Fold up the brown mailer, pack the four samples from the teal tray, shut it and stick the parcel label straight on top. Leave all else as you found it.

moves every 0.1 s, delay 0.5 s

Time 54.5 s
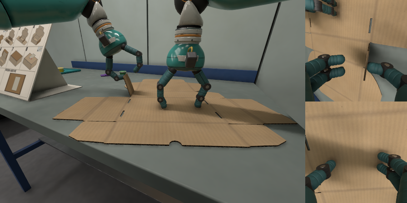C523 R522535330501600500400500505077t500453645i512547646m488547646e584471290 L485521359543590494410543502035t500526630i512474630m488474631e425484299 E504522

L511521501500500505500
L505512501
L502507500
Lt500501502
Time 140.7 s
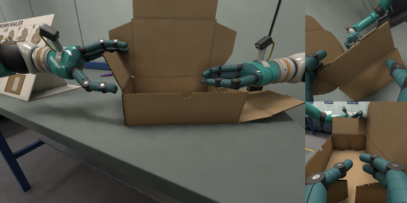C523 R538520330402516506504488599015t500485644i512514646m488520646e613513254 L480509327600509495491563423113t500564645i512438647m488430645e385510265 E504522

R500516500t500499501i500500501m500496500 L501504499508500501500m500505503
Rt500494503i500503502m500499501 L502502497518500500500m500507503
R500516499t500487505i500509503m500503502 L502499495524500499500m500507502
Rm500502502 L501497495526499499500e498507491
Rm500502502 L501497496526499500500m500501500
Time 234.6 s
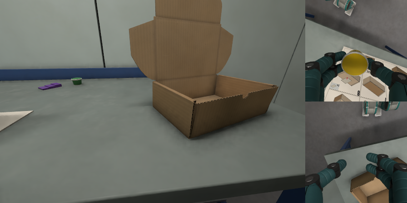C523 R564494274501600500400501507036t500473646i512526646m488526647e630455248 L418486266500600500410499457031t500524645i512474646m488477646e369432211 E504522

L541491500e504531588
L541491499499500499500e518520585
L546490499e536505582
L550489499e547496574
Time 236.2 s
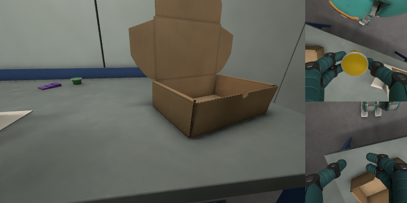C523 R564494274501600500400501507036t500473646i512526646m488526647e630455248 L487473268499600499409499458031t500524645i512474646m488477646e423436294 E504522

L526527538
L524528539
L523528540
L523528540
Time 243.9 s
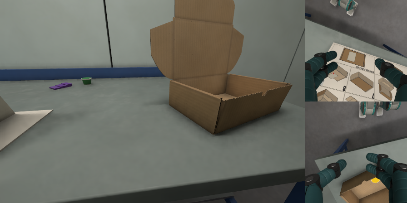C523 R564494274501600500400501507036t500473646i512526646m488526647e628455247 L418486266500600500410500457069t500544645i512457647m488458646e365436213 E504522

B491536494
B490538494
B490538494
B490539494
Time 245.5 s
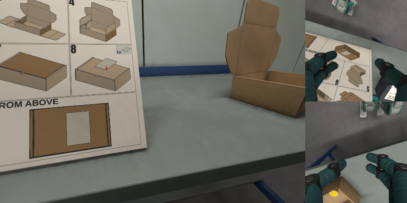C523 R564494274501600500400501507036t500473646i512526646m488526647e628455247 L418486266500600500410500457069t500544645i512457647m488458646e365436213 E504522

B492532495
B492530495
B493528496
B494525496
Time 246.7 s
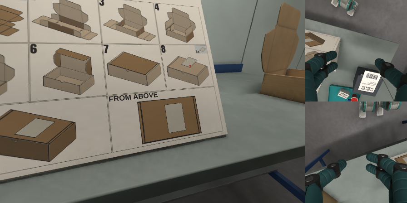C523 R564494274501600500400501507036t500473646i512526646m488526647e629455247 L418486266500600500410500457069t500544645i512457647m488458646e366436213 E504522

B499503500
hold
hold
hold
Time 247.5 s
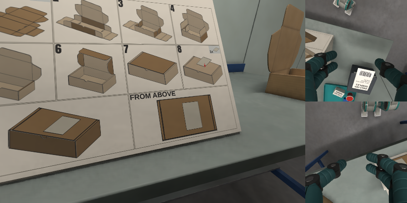C523 R564494274501600500400501507036t500473646i512526646m488526647e630455248 L418486266500600500410500457069t500544645i512457647m488458646e367436213 E504522

L478512550500520500500
L478512550500520500500t500504500i500496500m500496500
L478512549501520500500
L478512548501521500500
L479513549501523501500
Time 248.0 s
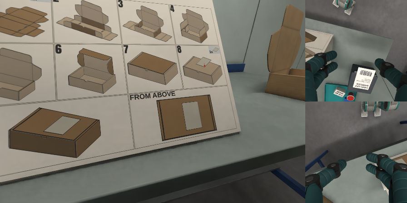C523 R564494274501600500400501507036t500473646i512526646m488526647e630455248 L415487272500600500407500464069t500544645i512457647m488458646e366437219 E504522

L480515549501524501500
L480517549501526500500
L480518548501528500500
L481519547501529501500
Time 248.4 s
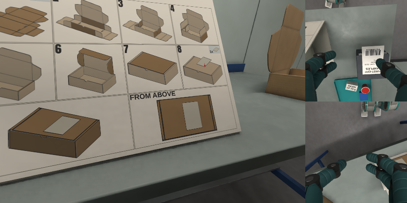C523 R564494274501600500400501507036t500473646i512526646m488526647e630455248 L405493296501600499400501498076t500547645i512454647m488454646e365442234 E504522

L482521547501530501500e511517535
L483522547501532500500
L483521547501533500500
L483522547501533501500
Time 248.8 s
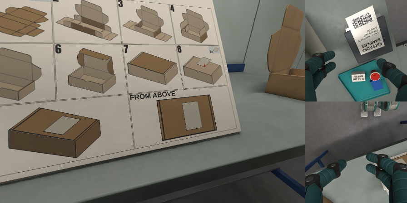C523 R564494274501600500400501507036t500473646i512526646m488526647e630455248 L397499314501600499405501530076t500547645i512454647m488454646e367450249 E504522

L484521544501531501500
L491513527501519500500
L497504510501507500500
hold
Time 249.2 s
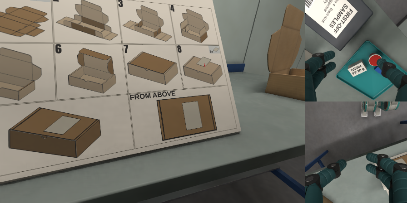C523 R564494274501600500400501507036t500473646i512526646m488526647e630455248 L389507334501600499428501569076t500547645i512454647m488454646e373458265 E504522

hold
L501514499t500495500i500504500m500504500
L502528498t500497500i500502500m500502500
L501532498t500492500i500506500m500506500
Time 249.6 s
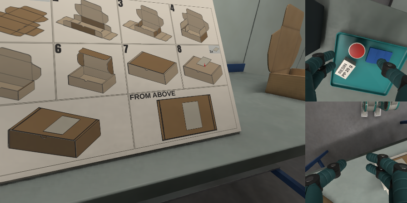C523 R564494274501600500400501507036t500473646i512526646m488526647e630455247 L384514349501600499456502590076t500547645i512454647m488454646e381463275 E504522

L500528499t500499500i500501500m500501500
L501523499t500494500i500505500m500506500
L501518499t500496500i500504500m500504500e499503499
L500511500t500488500i500512500m500512500
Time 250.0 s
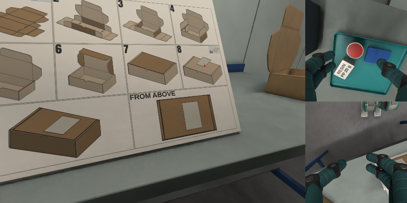C523 R564494274501600500400501507036t500473646i512526646m488526647e630455248 L384518349500600499456501590073t500545645i512455646m488455646e380465275 E504522

Lt500488500i500512500m500512500
Lt500488500i500512500m500512500
L500505498499500500500
Lt500496499i500503499m500503499
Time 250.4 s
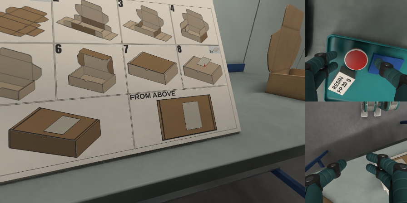C523 R564494274501600500400501507036t500473646i512526646m488526647e630455248 L385529348500600499456501590063t500540645i512459647m488460646e380469274 E504522

Lt500492498i500506499m500505499
Lt500488497i500510498m500509498
Lt500488497i500510498
Lt500487497m500508498
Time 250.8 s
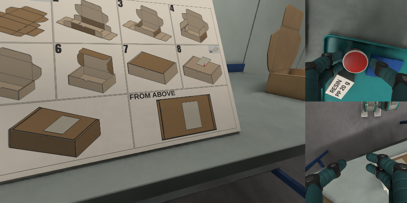C523 R564494274501600500400501507036t500473646i512526646m488526647e630455248 L385530349500600501456499590039t500529645i512473647m488474647e379468274 E504522

Li500510497
hold
hold
hold
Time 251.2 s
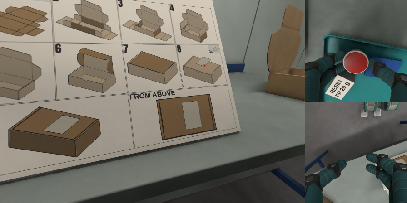C523 R564494274501600500400501507036t500473646i512526646m488526647e630455248 L385530349500600501456499590035t500527644i512474646m488476646e379468274 E504522

L499501499
L499485499
L500467500
L501455500
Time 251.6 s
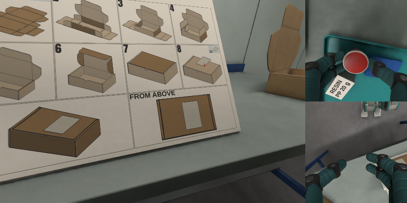C523 R564494274501600500400501507036t500473646i512526646m488526647e630455248 L385530349500600501456499590034t500527644i512474646m488476646e379468274 E504522

L501454497500498500500
L504456488500491500500
L508461477499483500500
L513471464499474500500
L517479455500468500500e479481463
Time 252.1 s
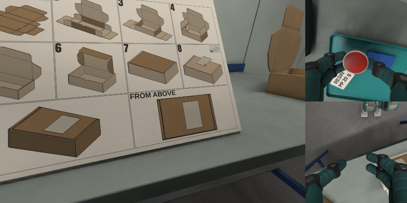C523 R564494274501600500400501507036t500473646i512526646m488526647e630455248 L385518348500600500456500590034t500527645i512474646m488476646e380464274 E504522

L518484450500465500500e481480460
L519485450499465499500e485480461
L520488450499468499500
L520488450499469499500
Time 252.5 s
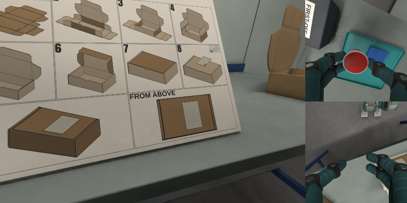C523 R564494274501600500400501507036t500473646i512526646m488526647e630455248 L388502339500600500436500577034t500527645i512474646m488476646e375457266 E504522

L520488450499471499500
L521489451499474499500
L522490451499477499500
L522491451499478499500
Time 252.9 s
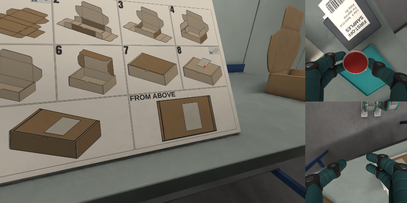C523 R564495274501600500400501507036t500473646i512526646m488526647e630455247 L396496317499600501407499536034t500527645i512474646m488476646e367448249 E504522

L522491451499478499500
L522491452500479499500
L522491451500480499500e503494467
L521492454499481499500
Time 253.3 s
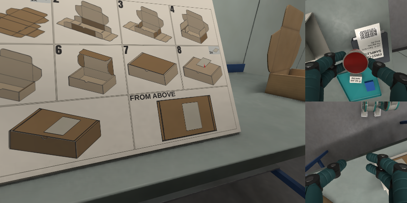C523 R564495274501600500400501507036t500473646i512526646m488526647e630455247 L406491292499600501400499493034t500527645i512474646m488476646e365442233 E504522

L513496472499488499500
L505499491
L501500500
hold
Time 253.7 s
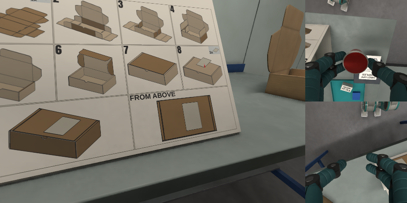C523 R564495274501600500400501507036t500473646i512526646m488526647e630455247 L414488274499600501406499466034t500527645i512474646m488476646e366437218 E504522

hold
B500499500
B501496501
B502493501
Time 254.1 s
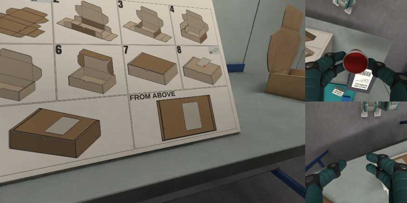C523 R564494274501600500400501507036t500473646i512526646m488526647e630455247 L418487267500600501410500456034t500526645i512474646m488476646e366437213 E504522

B502491501
B503489501
B504486502
B505484503
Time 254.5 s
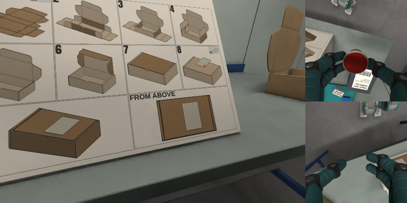C523 R564494274501600500400501507036t500473646i512526646m488526647e630455248 L417487267500600500410500456034t500526645i512474646m488476646e367437214 E504522

B505482503
B505480503
B506477503
B507475503
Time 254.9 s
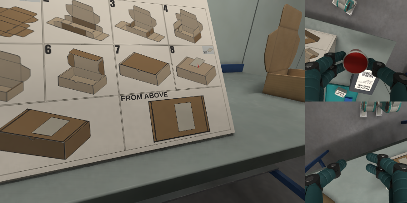C523 R564494274501600500400501507036t500473646i512526646m488526647e630455248 L417487267500600500410500456034t500526645i512474646m488476646e367437214 E504522

B507473504
B508471504
B508470505
B509468505
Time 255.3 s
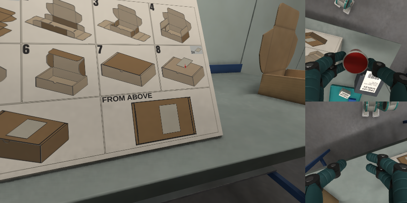C523 R564494274501600500400501507036t500473646i512526646m488526647e630455248 L417487267500600500410500456034t500526645i512474646m488476646e367437214 E504522

B509466505
B509465505
B510464505
B510463505
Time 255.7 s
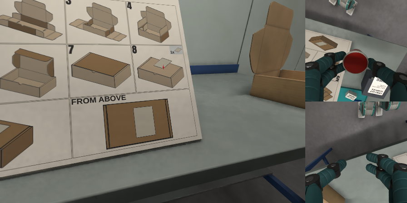C523 R564494274501600500400501507036t500473646i512526646m488526647e630455248 L417487267500600500410500456034t500526645i512474646m488476646e366437213 E504522

B510462505
B511461506
B511461506
B511460506
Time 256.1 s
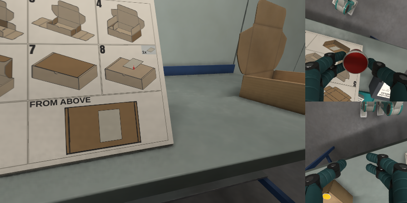C523 R564494274501600500400501507036t500473646i512526646m488526647e630455248 L418486267500600500410500456034t500526645i512474646m488476646e366437214 E504522

B511460506
B511460506
B511460505
B511461505
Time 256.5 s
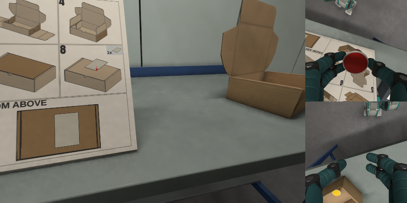C523 R564494274501600500400501507036t500473646i512526646m488526647e630455248 L418487267500600500410500456034t500526645i512474646m488476646e366437213 E504522

B510461506
B510461506
B510462506
B510463505
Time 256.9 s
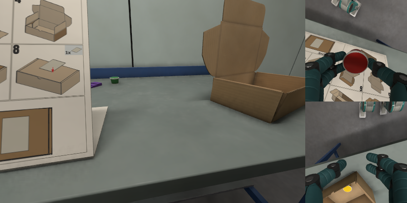C523 R564494274501600500400501507036t500473646i512526646m488526647e630455248 L418487267500600500410500456034t500526645i512474646m488476646e366437213 E504522

B510464505
B510464505
B510466505
B509468505
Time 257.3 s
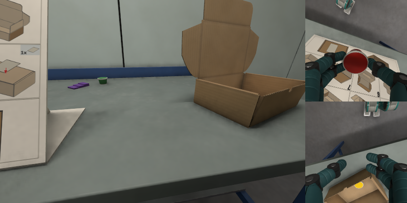C523 R564494274501600500400501507036t500473646i512526646m488526647e630455248 L418486267500600500410500456034t500526645i512474646m488476646e366437214 E504522

B508469505
B508471504
B507473504
B507475504
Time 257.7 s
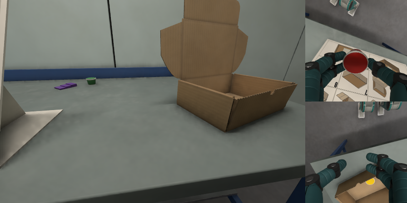C523 R564494274501600500400501507036t500473646i512526646m488526647e630455248 L418486267500600500410500456034t500526645i512474646m488476646e366437213 E504522

B506477503
B506479503
B505481503
B504484502
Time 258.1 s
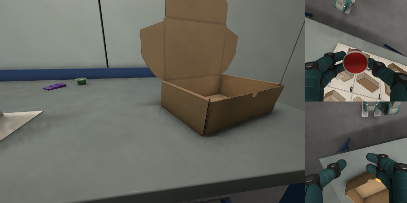C523 R564494274501600500400501507036t500473646i512526646m488526647e629455247 L418486267500600500410500456034t500526645i512474646m488476646e365437213 E504522

B504486502
B503488502
B502491501
B502494500
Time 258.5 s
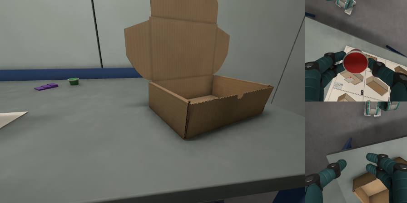C523 R564494274501600500400501507036t500473646i512526646m488526647e629455247 L418486267500600500410500456034t500526645i512474646m488476646e365437213 E504522

B501496501
hold
hold
hold
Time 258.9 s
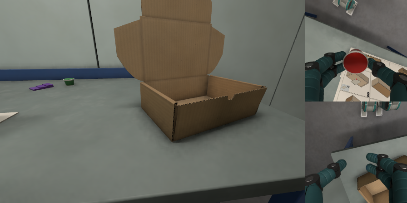C523 R564495274501600500400501507036t500473646i512526646m488526647e630455247 L418486267500600500410500456034t500526645i512474646m488476646e366437213 E504522

hold
hold
L524495500
L547490498
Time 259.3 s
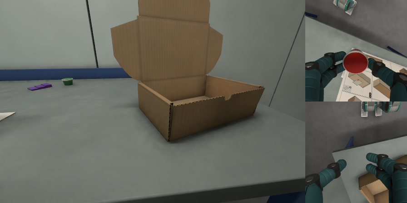C523 R564494274501600500400501507036t500473646i512526646m488526647e630455248 L418486267500600500410500456034t500526645i512474646m488476646e366437213 E504522

L554489498
L553489499499500499500e517512591
L554488498e532503588
L555487497e546494580
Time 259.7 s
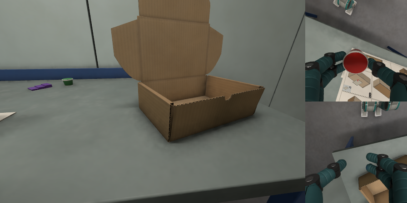C523 R564494274501600500400501507036t500473646i512526646m488526647e630455248 L421486267500600500410500456034t500526645i512474646m488476646e366437219 E504522

L556488497500501499500e554489568
L555489498e556486554
L555489499e559484543
L555490500e560485535
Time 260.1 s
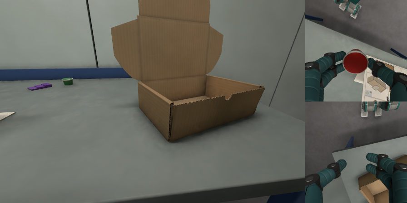C523 R564494274502600500400502507036t500473646i512526646m488526647e630455248 L447480265499600500410500456034t500526645i512474646m488476646e373441257 E504522

L555493504e558488527
L554497510e554492520
L552503516499501499500e551500517
L550508522e544505514
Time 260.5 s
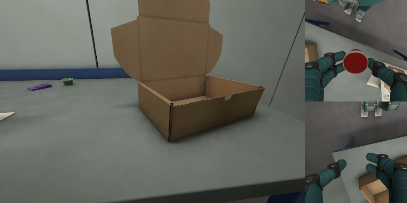C523 R564495274501600500400501507036t500473646i512526646m488526647e630455248 L468475265499600500410500457034t500526645i512474646m488476646e398435282 E504522

L545513528
L541516533
L536521537
L532524540
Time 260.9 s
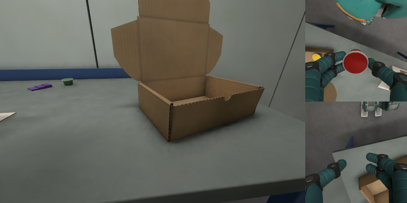C523 R564495274501600500400501507036t500473646i512526646m488526647e630455248 L492474269499600500410499457034t500526645i512474646m488476646e423432292 E504522

L529526541
L528526541501501499500
L527526541
L528527542
